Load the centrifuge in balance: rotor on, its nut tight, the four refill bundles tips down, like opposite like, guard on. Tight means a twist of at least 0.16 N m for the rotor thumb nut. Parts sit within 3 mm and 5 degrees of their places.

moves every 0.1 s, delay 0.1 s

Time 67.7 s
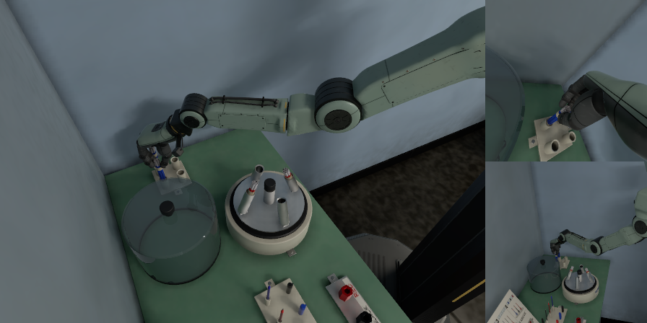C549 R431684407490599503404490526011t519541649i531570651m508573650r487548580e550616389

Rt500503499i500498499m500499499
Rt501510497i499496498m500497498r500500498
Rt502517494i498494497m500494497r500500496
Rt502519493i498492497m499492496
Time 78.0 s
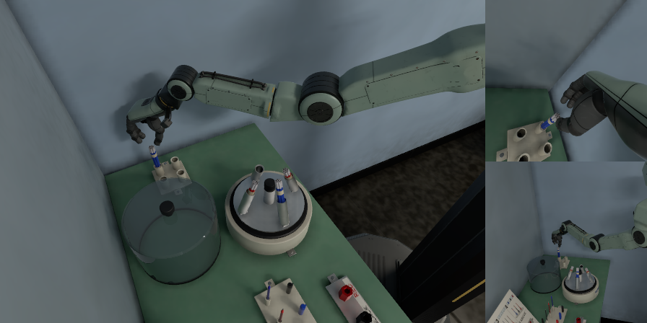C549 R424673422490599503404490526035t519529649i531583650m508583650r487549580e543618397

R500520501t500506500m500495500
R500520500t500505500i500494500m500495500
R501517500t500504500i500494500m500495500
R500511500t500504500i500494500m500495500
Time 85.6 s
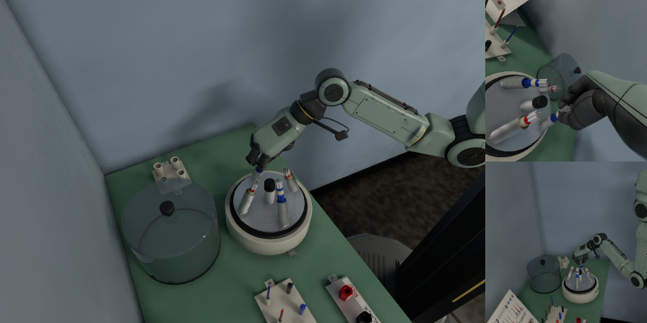C549 R511663389477594525418495443007t519542648i532567650m508570650r486552568e626634377

hold
R500500500
Rt501506499i499497499m500497499
R500501500t500501500i500501500m500500501
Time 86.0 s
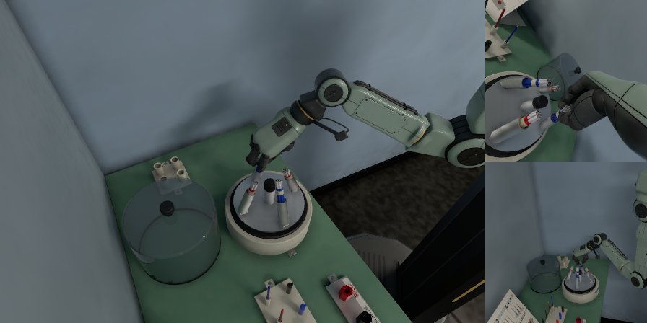C549 R511663389477594525418495443008t519542648i531567650m508570649r486552568e627634377

Rt500499500m500501500
Ri500501500
Rt500499500i500501500m500501500
Rt500499500i500502500m500502500
Rt500495500i500506500m500506500r500499501
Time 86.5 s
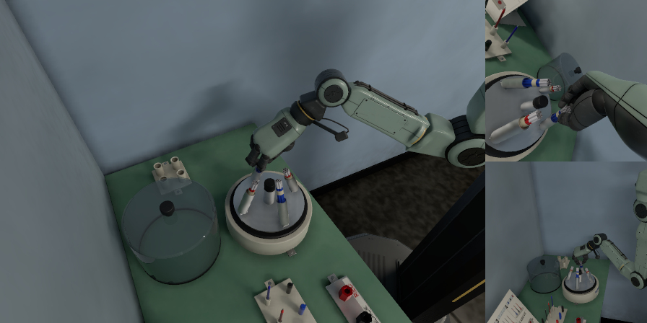C549 R511663389477594525418495443011t519540649i531569650m508571650r486552568e627634377

Rt500491499i500513499m500510499r500498506
Rt500493500i499510500m500508500
Rt500497500i499505500m500503500r501499506
Rr501499506
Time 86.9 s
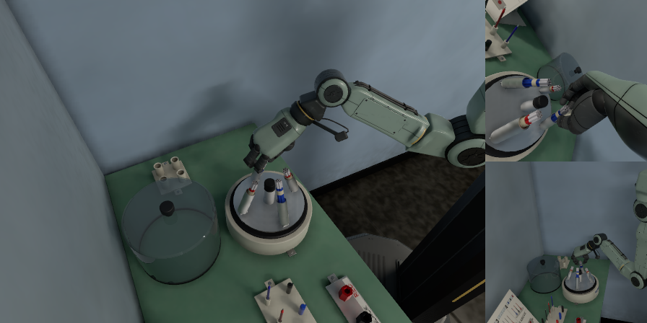C549 R511663389477594525418495443028t519533648i531579650m508580649r486550572e627634377

R500495499t501498500i500502500m500502500r501499506
R502485496t500494500i500506500m500506500r500499504
R497477490499500499500t500490500i500510500m500509500
R484473482497500498500t500490500i500510500m500509500
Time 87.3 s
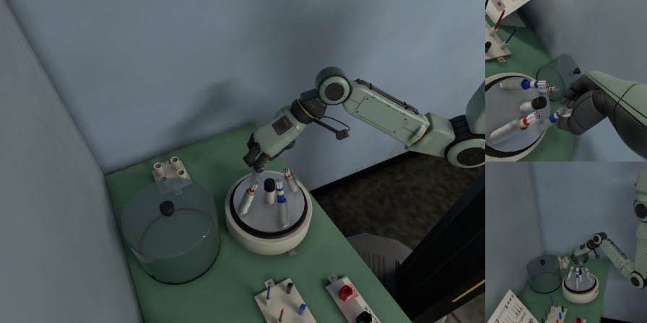C549 R511660388477594525418495444033t519531649i531582650m508582650r487548579e626634377

R469476477495500496500i500506500
R456484474493500495500
R448491474493500495500r500500501
R447495474493500496500
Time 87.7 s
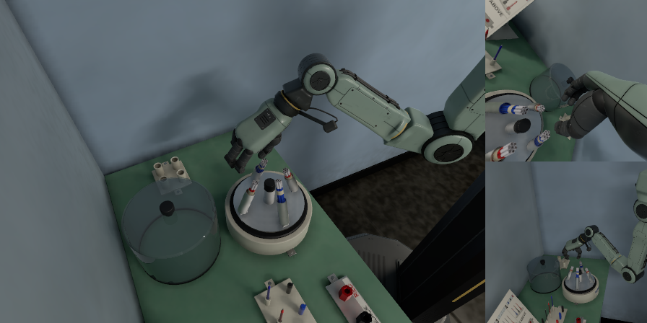C549 R499650378482597518417495444051t519521649i531591650m508591650r487548579e609632379

R448498475493500496500
R448500476493500497500
R449503478493500497500
R452506480494500497500
